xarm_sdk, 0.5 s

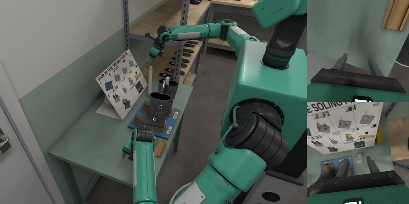R 621 -442 266, 35 0 -94, 1 -100 0, 54. L 477 134 75, 30 -8 -95, -95 -5 -30, 67. Base. Camera 198 667 906, 26 -73 -63, -93 -36 4
right.set_servo_cartesian([620.5, -442.3, 266.2, 179.9, -20.6, 0.9])
right.set_gripper_position(420)
left.set_servo_cartesian([476.6, 134.4, 75.1, -162.8, -5.2, -88.5])
left.set_gripper_position(517)
base.move(0.0, 0.0, 0.0)

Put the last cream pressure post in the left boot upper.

right.set_servo_cartesian([620.1, -443.7, 246.4, 179.7, -21.1, 1.4])
left.set_servo_cartesian([476.9, 134.7, 75.7, -162.7, -5.3, -88.5])
base.move(0.2, 0.1, 0.0)
